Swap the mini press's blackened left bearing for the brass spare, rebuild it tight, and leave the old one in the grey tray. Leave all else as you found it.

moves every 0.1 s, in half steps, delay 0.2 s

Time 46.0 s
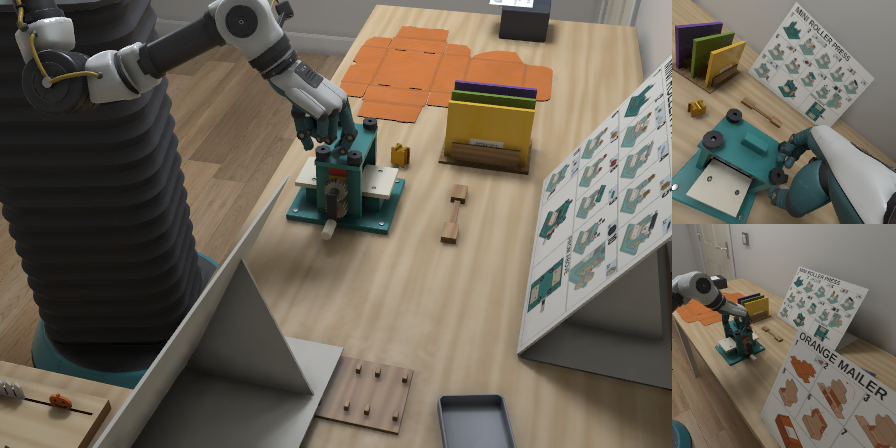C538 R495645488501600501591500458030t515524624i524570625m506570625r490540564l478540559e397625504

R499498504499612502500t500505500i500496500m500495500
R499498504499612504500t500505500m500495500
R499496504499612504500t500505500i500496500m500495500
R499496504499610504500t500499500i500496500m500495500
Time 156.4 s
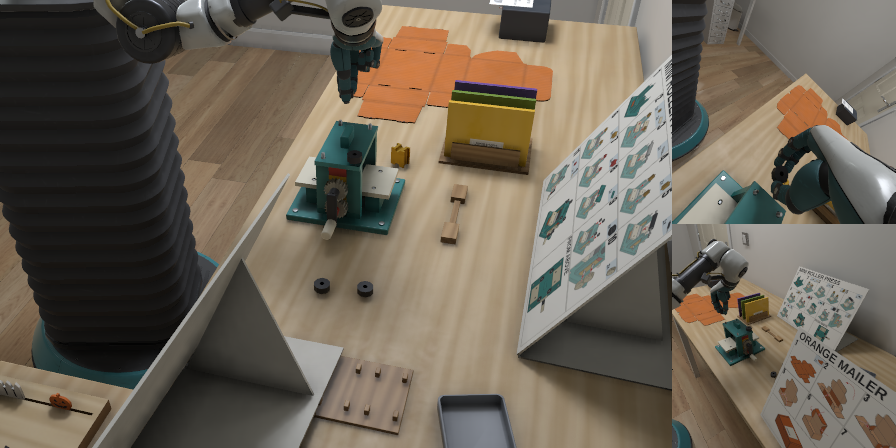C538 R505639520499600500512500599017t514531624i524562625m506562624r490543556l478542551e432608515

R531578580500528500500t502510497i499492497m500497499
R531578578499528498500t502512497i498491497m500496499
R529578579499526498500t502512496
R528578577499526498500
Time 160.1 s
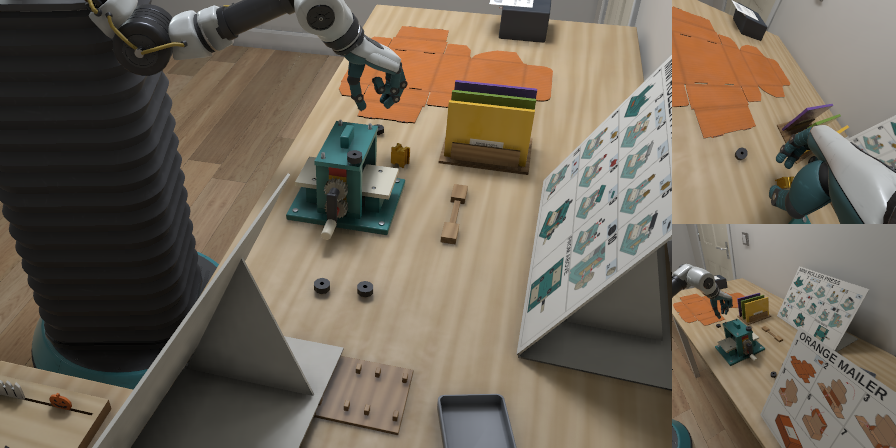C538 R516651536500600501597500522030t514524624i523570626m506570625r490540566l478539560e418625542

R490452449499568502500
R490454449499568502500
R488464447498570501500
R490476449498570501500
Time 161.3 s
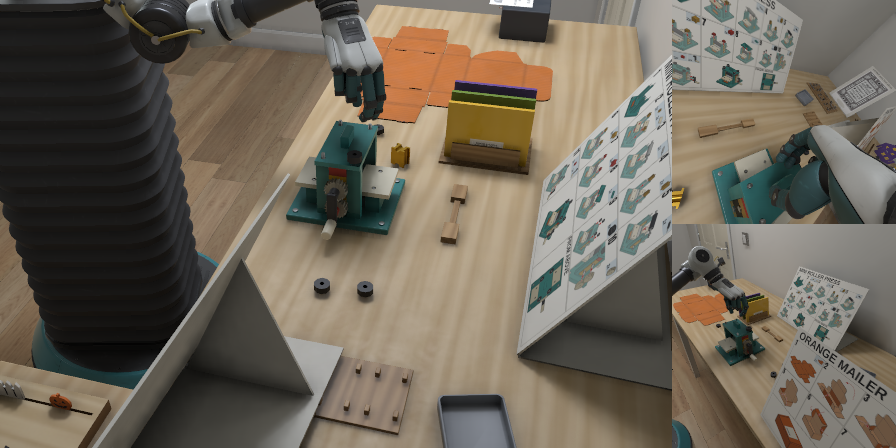C538 R510637500501600501523501403030t514524624i523570626m506570625r490540566l478539560e431616538

R488496449498568499500
R489496453498564499500
R492504469500546500500
R495512482500526500500
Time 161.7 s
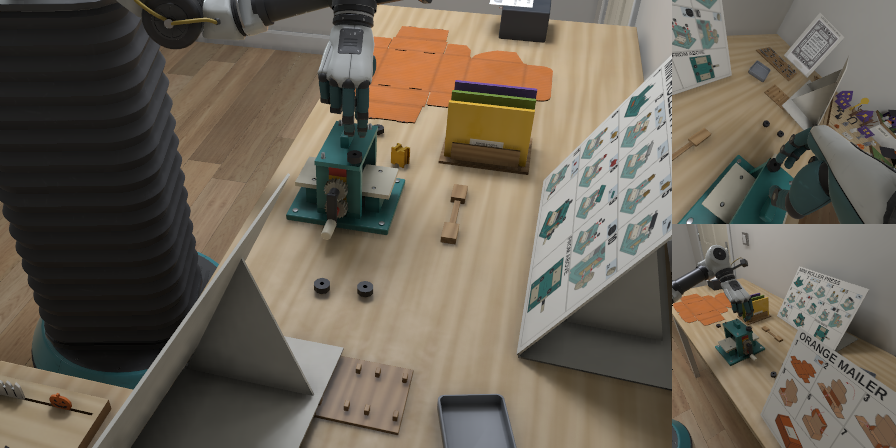C538 R508637489501600500473500404030t514524624i523570626m506570625r490540566l478539560e439606532

R495510494500512500500
hold
hold
hold
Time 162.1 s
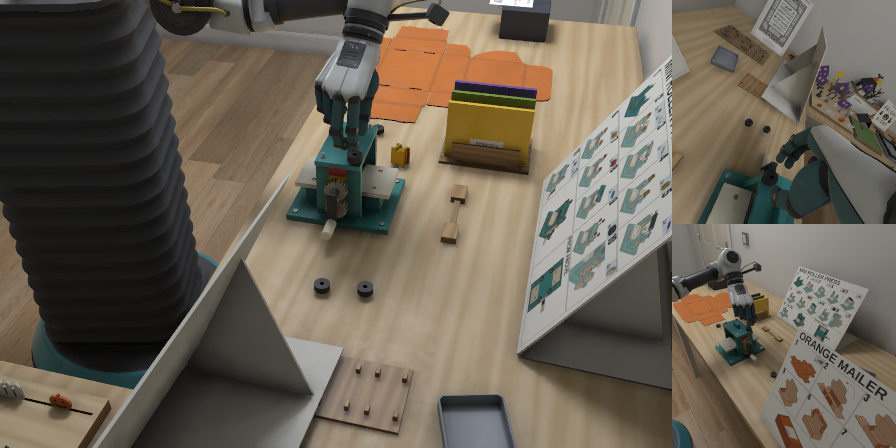C538 R507640485500600500455501411030t514524624i523570626m506570625r490540566l478539560e441603531

R498502501500512500500
R496508501500524500500
R498516499500528500500
R498522499500526500500t501504500i500494499m500495500
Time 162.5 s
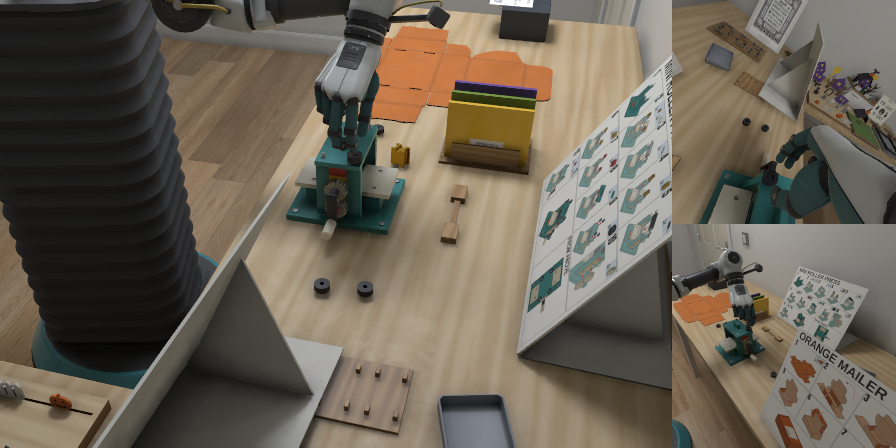C538 R507641485501600500448501415030t514524624i523570626m506570625r490540566l478539560e443600531

R496522501500518500500i500494499
R495518503i500495500
R495508503t500503500i500497500m500495500
R497500503500494500500i500497500
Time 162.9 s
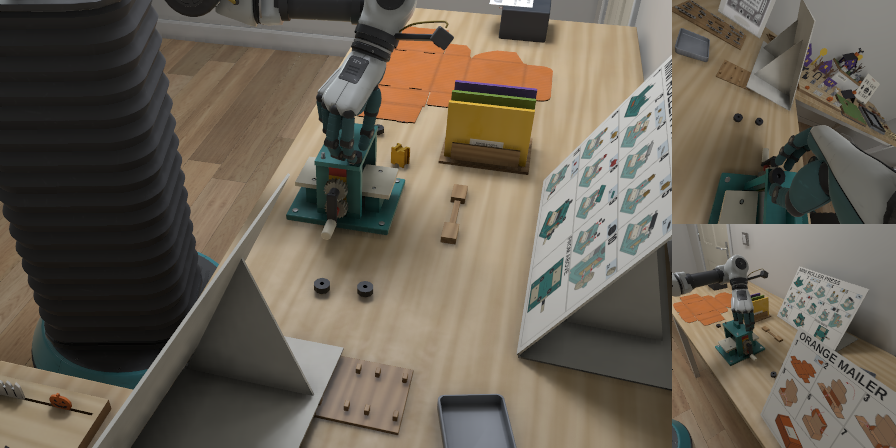C538 R507646484500600501437501422022t515528624i523564625m506565625r490540566l478539560e446595531

R499496502500472500500t500503500i500496500m500495500
R499496502500448500500t500498500i500496500m501500500
R497498503498434499500t500505499i500499500m500497499l501500499
R497498503498422499500t501512497i499497498m500494497r500500497l501500497
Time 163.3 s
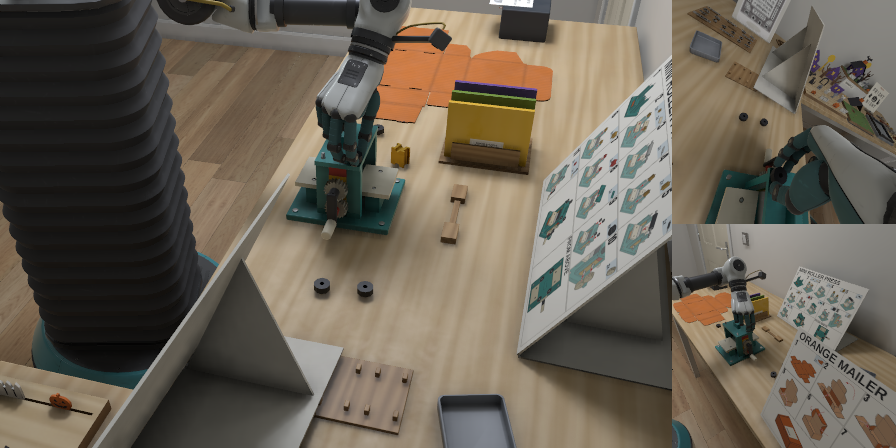C538 R507646484500600501454501411018t515529624i524561625m506562626r490540566l478539560e441603531

R497498503500406500500t501519494i499494497m499491496
R498496501500394500500t500517495i499493497r500500497
R498496501500392500500i499492498m500491497r500500497l501501497
R498496499501390498500
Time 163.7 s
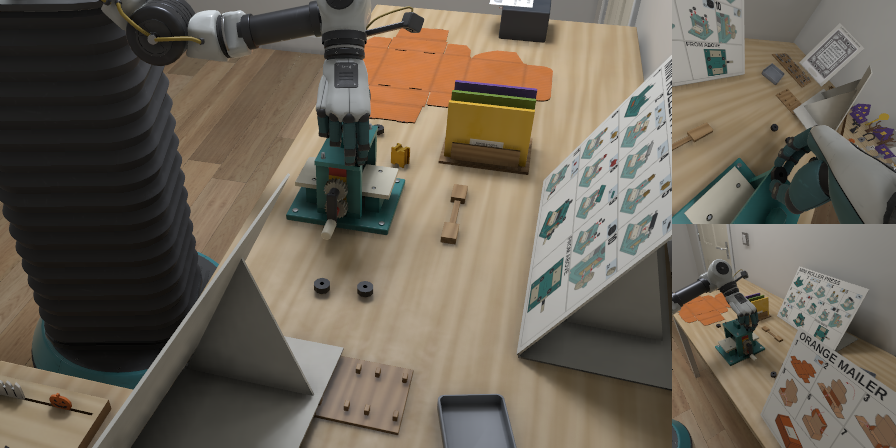C538 R507647485500600500520501402015t517531624i524561625m506562625r490540563l479539557e426619528

R498496499501390498500m500491496r500500497
R498496499500390500500r500501497l500500498
R498496501500388500500
R498496501502390499500r500501497l500500498
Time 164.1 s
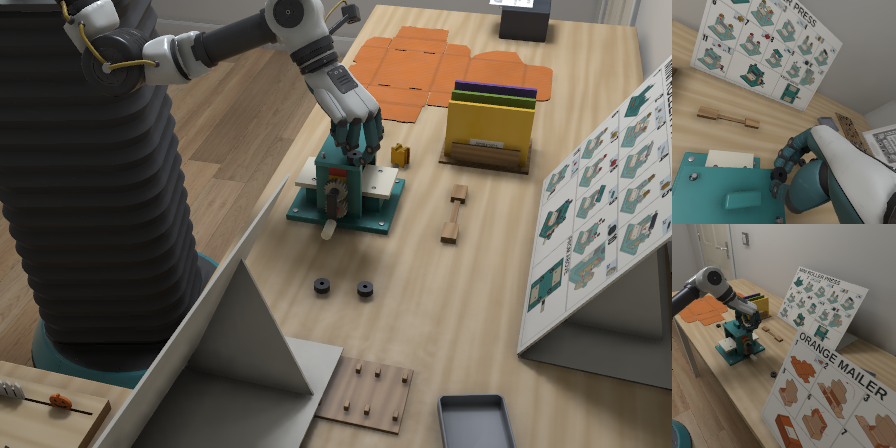C538 R507647484499600500585501448015t517531624i524560625m506561625r490540560l479540554e412623514

R498496499502396499500
R498496499502400501500
R498496499502404501500t498517495r500501499l500501499
R498496499502406501500
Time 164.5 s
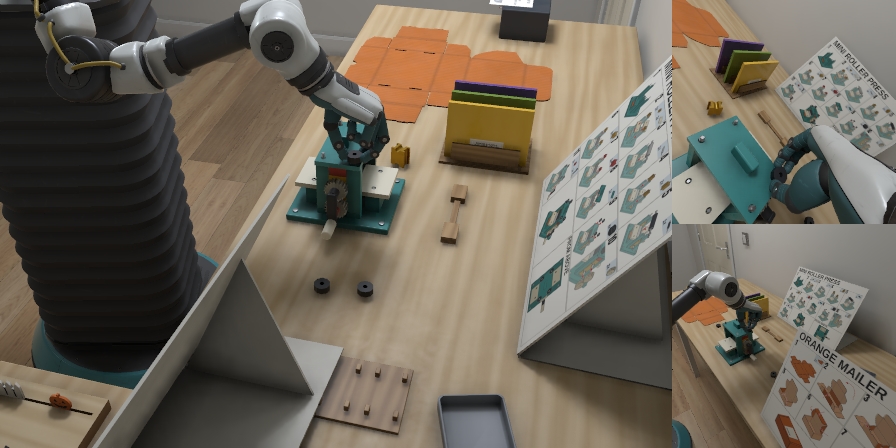C538 R507647485499600499597501524015t517531624i524560625m506561625r490541557l479540552e409616498

R498496499502410501500
R500496500502416501500t498514495i499494498m500493497r500501499l500501500
R500494500502440501500t499506498i499497499m500497499
R499490502502474501500t500499500i500501500m500501500r500499500l500499500
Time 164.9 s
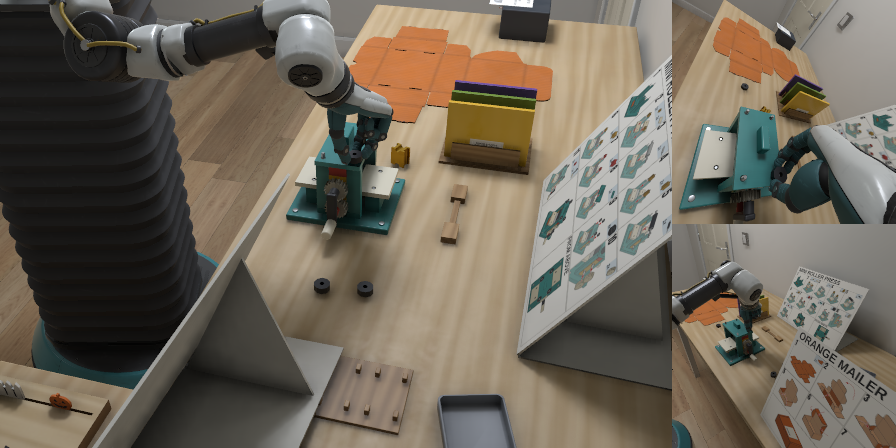C538 R506647484500600499561501579015t517531624i524561625m506561625r490542557l478541551e423605497

R498490499502520501500t500497500i500503500m500503500r500499501l500499500
R498490499500560500500t499496500i500504500m500505500
R495494503500582500500t498494500i500507500m500506500r500499502l500500502
R496494505500590500500t498496500i500506500r500499506l501499503
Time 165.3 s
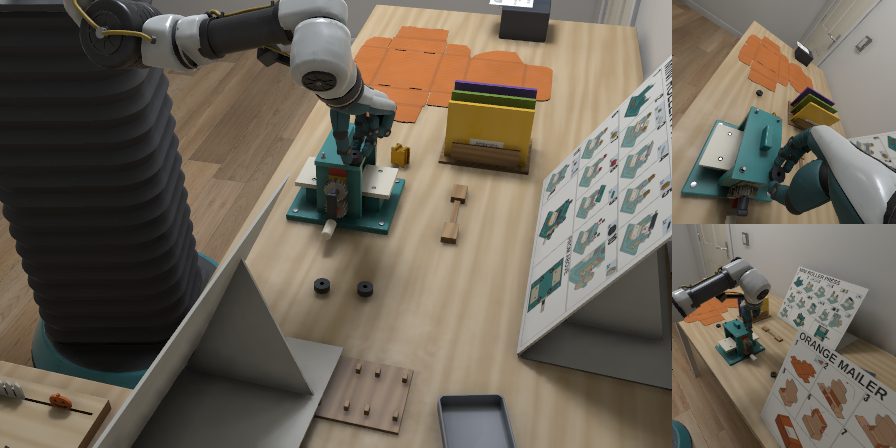C538 R507646484500600499568501573022t517528624i524565625m506564625r490541557l478540551e420606496

R499496504500594500500l501498504
R499498504501596498500t499500500i500501500m500501500l501499505
R499498504501600498500r500500502
R499498504500604500500r500500502l500501503
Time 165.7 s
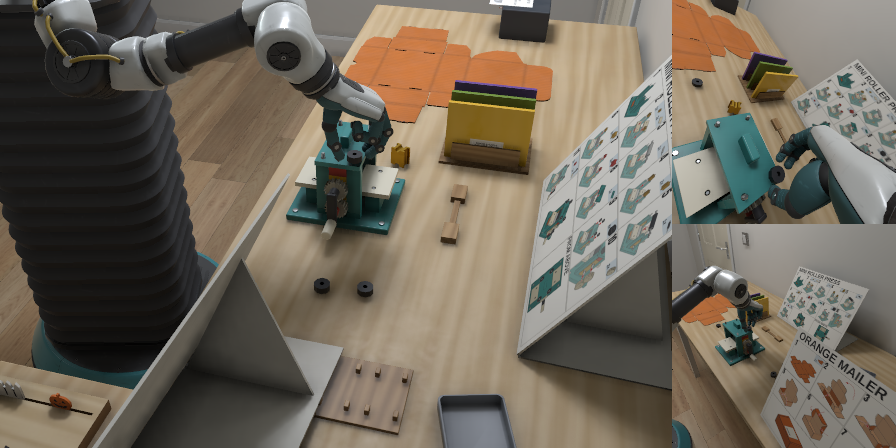C538 R506646484500600500599500513031t515524624i524570625m506569625r490540563l479539556e408617499

R499498502499610502500i500499500r500500502l500500502
R499498502499614502500r500500502
R501496504499612502500
R499498504498610501500
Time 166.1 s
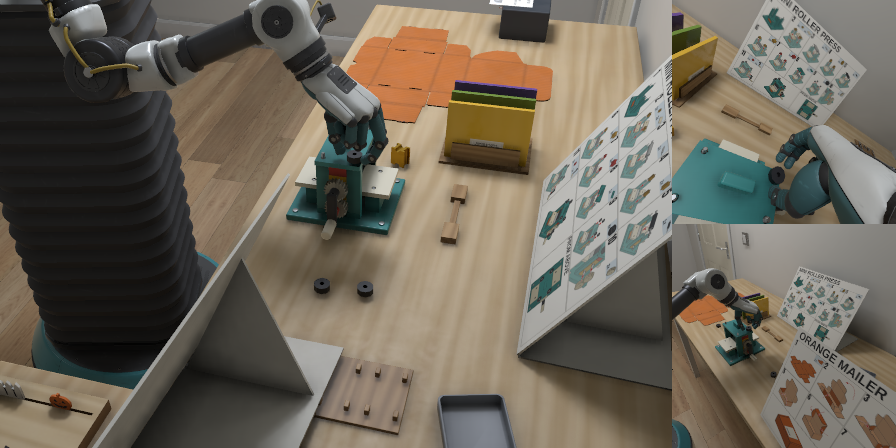C538 R506646484501600501578500437030t515524624i524569625m506569625r490540565l479539559e413624516

R499498504497610503500t500504500i500495500m500495500
R499498504499612504500
R499496504499610502500t500504500i500495500m500495500
R497494503499596502500t500504500i500495500m500495500
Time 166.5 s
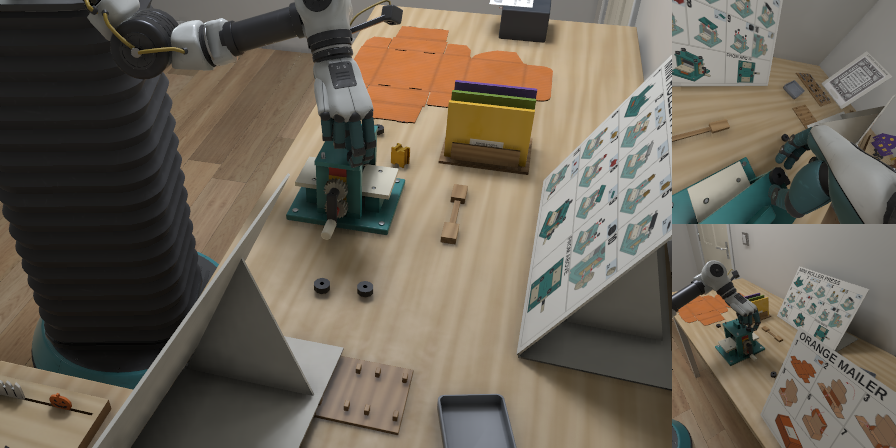C538 R507646484501600501506501400024t515527624i524566625m506565625r490540566l479539559e428617529

R497494503499578502500t500504500i500495500m500495500
R498494501499568502500t500499500i500495500m500495500
R497498503499548502500t501502499i499499499m500498499
R497500503500522500500t501510498i499497499m500495498r500500499l500500499
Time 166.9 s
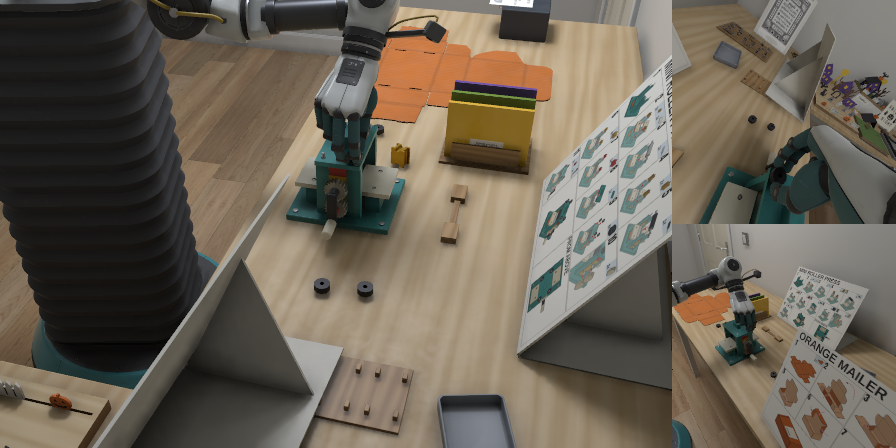C538 R507646484501600500446500416018t514528625i524561626m506562626r490540566l479539559e443600531

R496502505502486501500t502516495i498494497m499492496r500500497l501500497
R497500503502454501500t502516495i499492497m499491496
R495498503500438500500t501517495i499491497m499490496r500500497l501501497
R495498503500424500500m500491496r500500497l501500497
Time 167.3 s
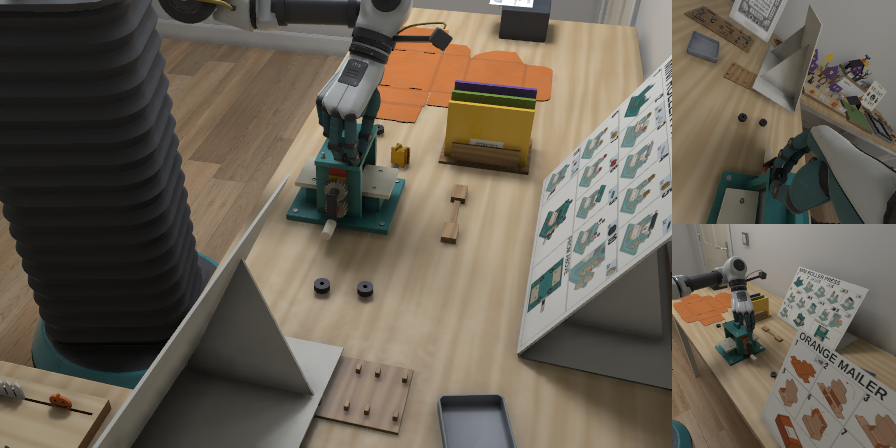C538 R507646484500600500447500415015t516531624i523560625m506562625r491540564l479539558e444598531

R497500503500406500500t499516495l500500498
R498500501500396500500r500500497l500500498
R496498501500390500500
R496498501500386500500t498516495i498493498r499501497l500501498
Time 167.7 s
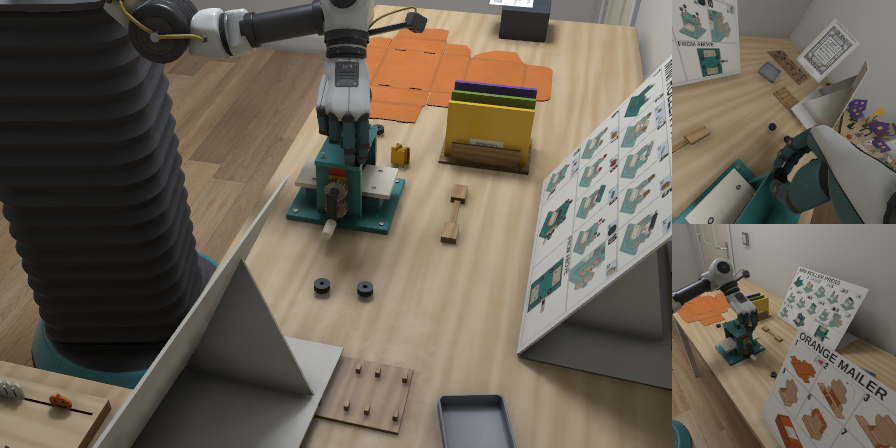C538 R507646484500600501514501401014t516531624i524559625m506561625r491540560l479539554e427617528

R496500501498388499500
R496500501499386498500
R496498501500386500500r500501499l500501499
R496498499500388500500
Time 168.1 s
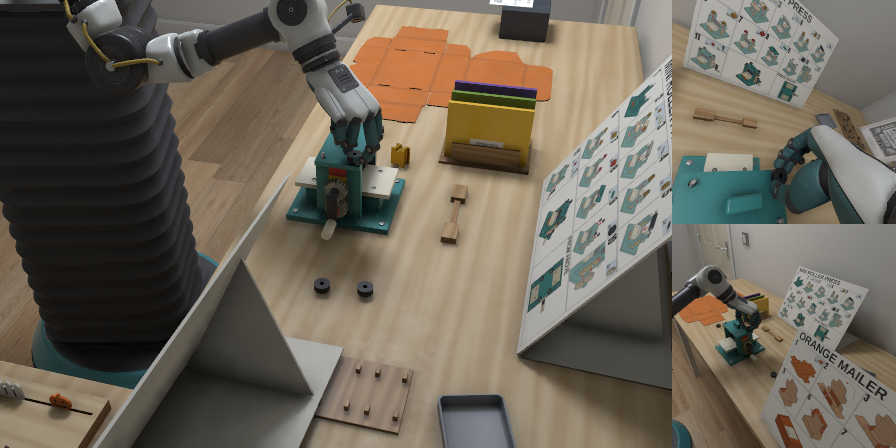C538 R507646485500600500583501444015t516530624i523559625m506561625r490540557l479540552e412623515

R496500499501392498500
R496500499501398498500t497517494i499492497m500492497r500501499l500501499
R498498499500400500500
R499500498500402500500
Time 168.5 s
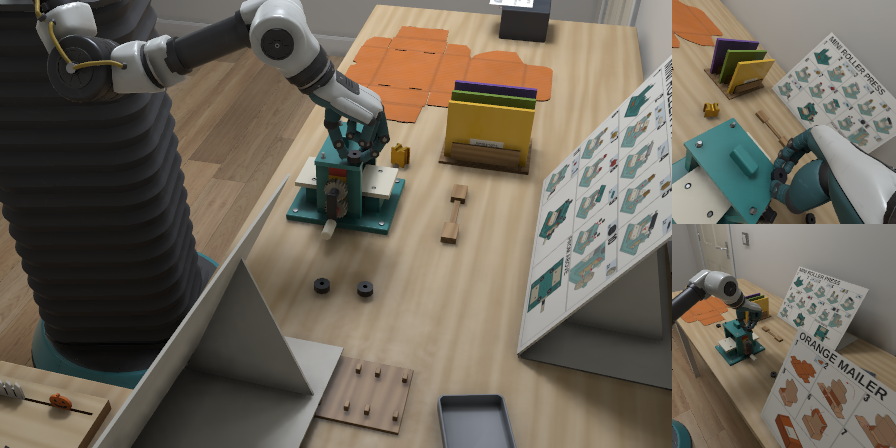C538 R507646485499600500598501520015t516531624i524559625m506561625r490541557l478541551e409616499

R499500498501408498500
R499498498501412498500t498516495i498493498m499492497r500501500
R501496498501434498500t499507498i499497499m499496499
R500492500500464500500t500499500i500499500m500499500r500499500
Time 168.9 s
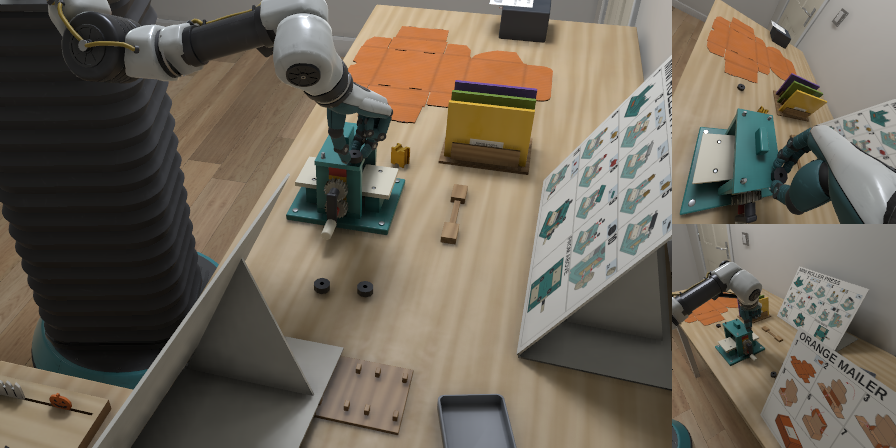C538 R506646485499600500563500577015t515531624i524559625m507562625r490542556l478542551e422605497

Rt500497500i500502500m500502500r500499500
R500492500498496499500t499495500i500503500m501504500
R498494501499498498500t499494500i500508499m500507499r500499502l500499502
Rt499496500i500508499r500499503l500499503
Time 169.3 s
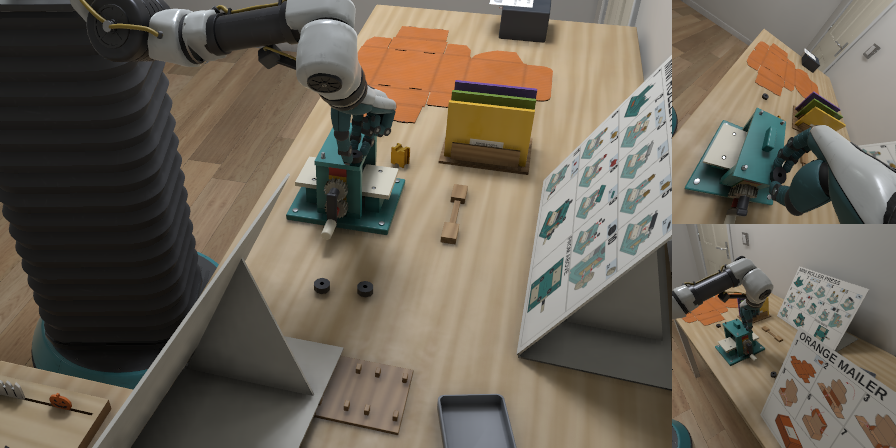C538 R507646484499600500550500586021t516528624i524563625m507564625r490542556l478542551e428601498

Rt500499500i500506500r500499507l501498506
R498496501500522500500i500502501l500499504
R498496501500556500500r500500504l500500503
R496496501500578500500r500500502l500500502
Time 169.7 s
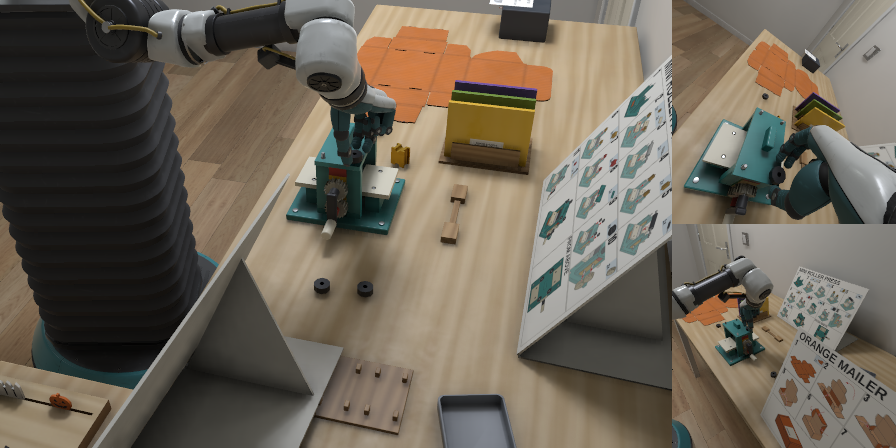C538 R507646484500600500555500583031t515524624i524570625m507570625r490540562l478540556e425603498

R495496503500588500500r500500503l501499503
R499496504500594500500
R501496504500598500500
R501496504498600499500
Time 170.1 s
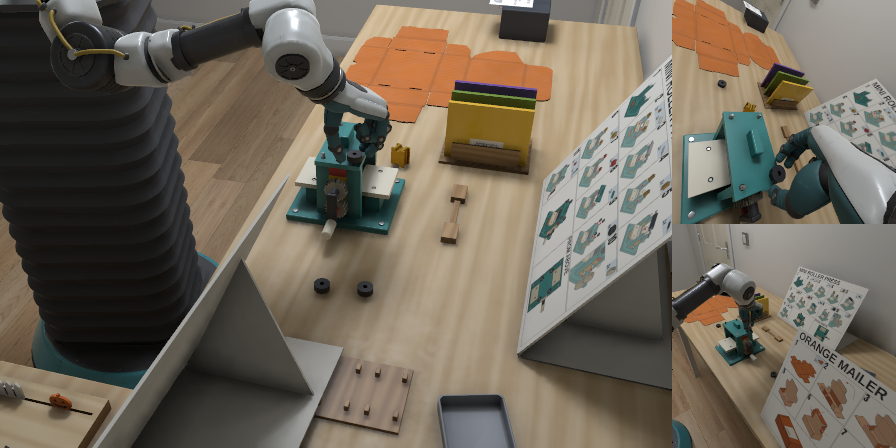C538 R506646484499600500594501534030t515525624i524570626m507570625r490540566l479539559e411614496

R499498504498604499500
R499498504498608499500
R499498502500612500500
R499498502499612502500
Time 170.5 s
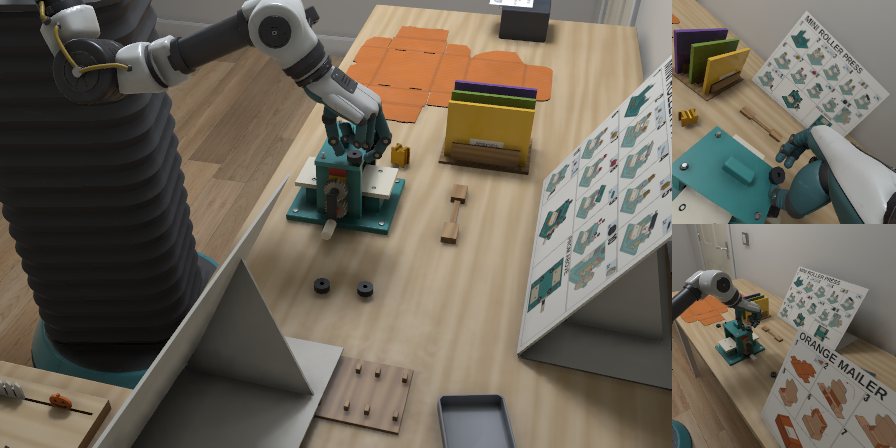C538 R506646484500600501595500468030t515525624i524570626m507570625r490540566l479539559e408621506

R499498502499612504500
R499496504497612503500t500502501i499496500m499497501
R499496504498614501500t500504501i499494500m499496501
R499496504499612502500i500494500m500496500
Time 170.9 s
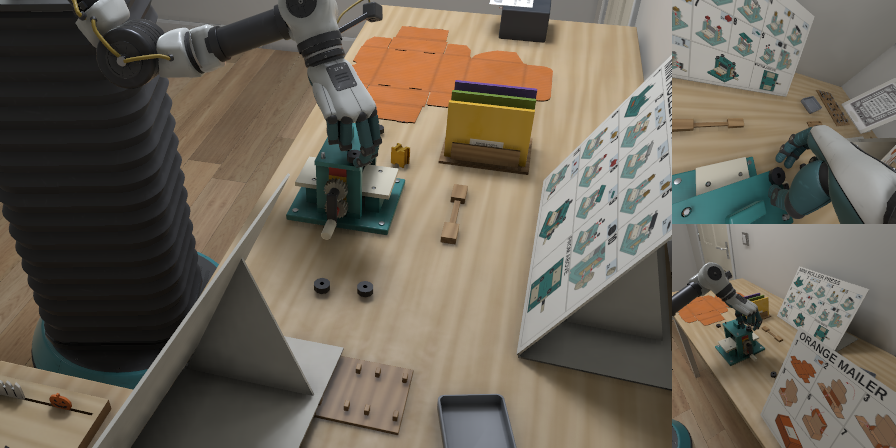C538 R507646484501600501531501405029t515525624i524569626m507569625r490540566l479539559e423620526

R497496503499598504500t500505500i500494500m500494500
R497494503499580504500t500506500i500494500m500494500
R497494503499572502500t500501500i500494500m500495500
R497496503500554500500t501503499i500498499m500499499
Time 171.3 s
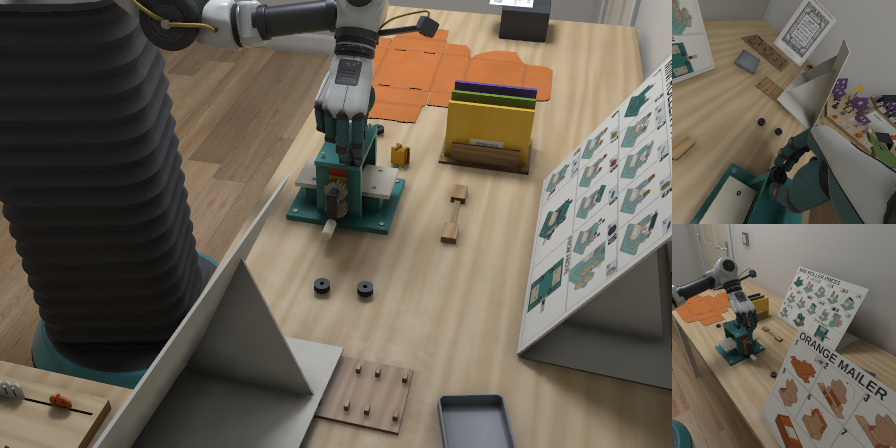C538 R507646484500600500460500408019t515529625i524562626m506563626r490540566l479539559e440605531

R495500503500528500500t501510497i499496498m500495497r500500499l500500499
R497502503500492500500t502517495i498494497m500492496r500500497l500500497
R497500503500458500500t501515496m500493497l501500497
R495498503500440500500t501515495m499493497r500500497
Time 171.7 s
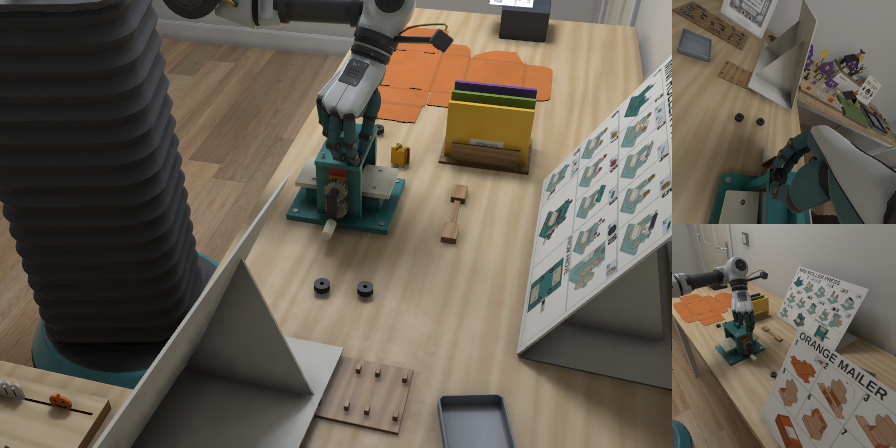C538 R507646484500600500441500419015t515531624i524560625m507562625r490540565l479539558e445597531

R495500503500428500500t501518494i499492497m499491496r500500497l501501498
R495500503500410500500i499491497l500500498
R496498501500396500500t500518494m500491497r500500497l500500498
R496500501500390500500r500500497l500500498
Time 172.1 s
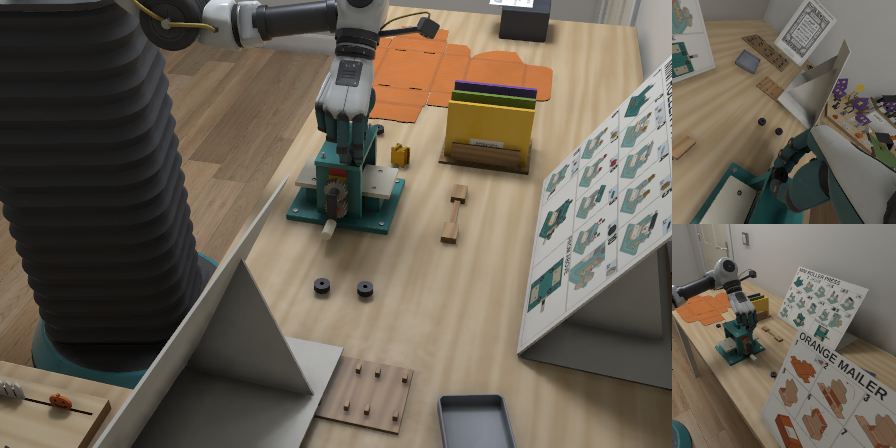C538 R507646484501600501481501402014t516532624i524560625m506562625r491540562l479540556e436609531

R496500501500388500500
R496498501498386499500t499518494r499501497l500501498
R496500499498386499500
R496500499500386500500
